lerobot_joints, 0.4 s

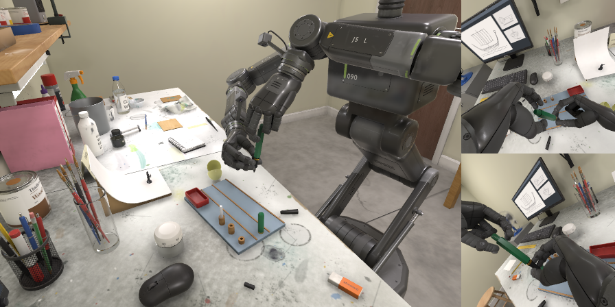R joints 54 44 -71 101 108 -6 33, 507 -8 142, -8 97 -22, 100 9 3, 6, tips 15 35 125, 23 57 125, 6 56 125, -10 43 56, -22 42 51. L joints 102 26 -86 105 65 -85 95, 509 19 236, -4 -22 -98, -98 -19 8, 28, tips 15 -25 124, 24 -68 125, 7 -68 125, -10 -41 66, -21 -39 59. Torso joints 248. Base. Camera 898 478 511, -48 -73 -48, -82 57 -4
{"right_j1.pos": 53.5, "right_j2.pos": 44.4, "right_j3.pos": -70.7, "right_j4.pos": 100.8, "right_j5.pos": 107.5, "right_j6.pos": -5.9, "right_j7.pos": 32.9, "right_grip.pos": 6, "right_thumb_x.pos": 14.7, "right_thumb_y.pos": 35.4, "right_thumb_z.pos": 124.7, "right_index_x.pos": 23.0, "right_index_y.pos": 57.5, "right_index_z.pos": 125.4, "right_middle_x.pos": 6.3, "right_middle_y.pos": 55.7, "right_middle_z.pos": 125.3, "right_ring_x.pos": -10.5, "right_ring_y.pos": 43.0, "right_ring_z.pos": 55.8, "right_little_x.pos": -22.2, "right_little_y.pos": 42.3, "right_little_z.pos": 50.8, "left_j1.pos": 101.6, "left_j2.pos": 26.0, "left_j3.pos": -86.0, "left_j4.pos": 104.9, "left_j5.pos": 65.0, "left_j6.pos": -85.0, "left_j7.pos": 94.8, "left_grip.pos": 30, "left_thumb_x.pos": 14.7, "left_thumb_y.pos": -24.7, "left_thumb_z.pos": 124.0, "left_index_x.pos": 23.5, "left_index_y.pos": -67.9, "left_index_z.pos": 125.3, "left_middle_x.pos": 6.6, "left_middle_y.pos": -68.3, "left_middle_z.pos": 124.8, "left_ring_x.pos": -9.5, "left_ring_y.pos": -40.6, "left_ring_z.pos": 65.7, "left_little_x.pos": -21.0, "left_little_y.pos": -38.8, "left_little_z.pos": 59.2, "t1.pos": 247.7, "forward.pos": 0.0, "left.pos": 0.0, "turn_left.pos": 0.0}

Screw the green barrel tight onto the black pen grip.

{"right_j1.pos": 53.6, "right_j2.pos": 44.4, "right_j3.pos": -70.8, "right_j4.pos": 100.9, "right_j5.pos": 107.4, "right_j6.pos": -5.9, "right_j7.pos": 33.0, "right_grip.pos": 0, "right_thumb_x.pos": 14.4, "right_thumb_y.pos": 51.6, "right_thumb_z.pos": 119.4, "right_index_x.pos": 22.1, "right_index_y.pos": 51.3, "right_index_z.pos": 123.4, "right_middle_x.pos": 5.5, "right_middle_y.pos": 46.0, "right_middle_z.pos": 120.3, "right_ring_x.pos": -10.7, "right_ring_y.pos": 43.2, "right_ring_z.pos": 55.6, "right_little_x.pos": -21.8, "right_little_y.pos": 42.3, "right_little_z.pos": 50.6, "left_j1.pos": 109.2, "left_j2.pos": 9.9, "left_j3.pos": -94.6, "left_j4.pos": 83.7, "left_j5.pos": 85.1, "left_j6.pos": -105.5, "left_j7.pos": 135.8, "left_grip.pos": 30, "left_thumb_x.pos": 14.8, "left_thumb_y.pos": -24.5, "left_thumb_z.pos": 124.0, "left_index_x.pos": 23.5, "left_index_y.pos": -68.0, "left_index_z.pos": 125.3, "left_middle_x.pos": 6.7, "left_middle_y.pos": -68.4, "left_middle_z.pos": 124.8, "left_ring_x.pos": -9.6, "left_ring_y.pos": -40.1, "left_ring_z.pos": 66.3, "left_little_x.pos": -20.9, "left_little_y.pos": -38.8, "left_little_z.pos": 58.4, "t1.pos": 247.7, "forward.pos": 0.0, "left.pos": 0.1, "turn_left.pos": 0.0}
